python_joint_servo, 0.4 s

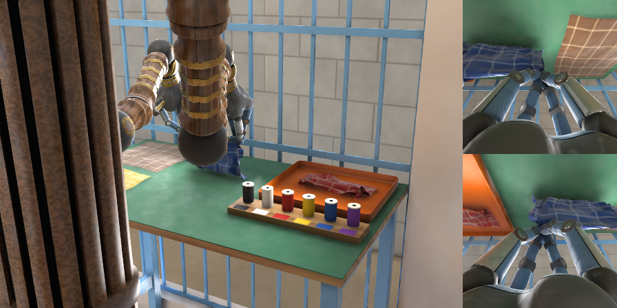R joints -38 21 10 92 -13 -93 -20, 701 62 122, 36 1 -93, 65 71 26, 0, tips 0 -9 181, 16 -1 174, 5 9 181, -6 2 182. L joints -53 22 69 106 -14 -93 -65, 696 261 122, 37 0 -93, -67 70 -26, 0, tips 0 11 181, 13 0 181, 1 -3 180, -10 3 183. Torso joints 515. Base. Camera -643 -751 618, 80 50 -33, 52 -85 -2
right.servo_j([-0.661, 0.368, 0.174, 1.598, -0.227, -1.619, -0.358])
right.gripper.move(0.000)
right.move_thumb(0.000, -0.009, 0.181)
right.move_index(0.016, -0.001, 0.174)
right.move_middle(0.005, 0.009, 0.181)
right.move_ring(-0.006, 0.002, 0.182)
left.servo_j([-0.930, 0.377, 1.196, 1.856, -0.243, -1.618, -1.138])
left.gripper.move(0.000)
left.move_thumb(0.000, 0.011, 0.181)
left.move_index(0.013, 0.000, 0.181)
left.move_middle(0.001, -0.003, 0.180)
left.move_ring(-0.010, 0.003, 0.183)
torso.move(0.515)
base.move(0.000, 0.000, 0.000)

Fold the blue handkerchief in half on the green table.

right.servo_j([-0.690, 0.287, 0.143, 1.759, -0.278, -1.608, -0.326])
right.move_thumb(0.000, 0.022, 0.160)
right.move_index(-0.009, 0.000, 0.157)
right.move_middle(0.000, -0.032, 0.150)
right.move_ring(0.038, 0.000, 0.150)
left.servo_j([-1.063, 0.254, 1.253, 2.008, -0.135, -1.601, -1.048])
left.move_thumb(0.000, -0.019, 0.160)
left.move_index(-0.027, 0.000, 0.150)
left.move_middle(0.000, 0.037, 0.150)
left.move_ring(0.033, 0.000, 0.150)
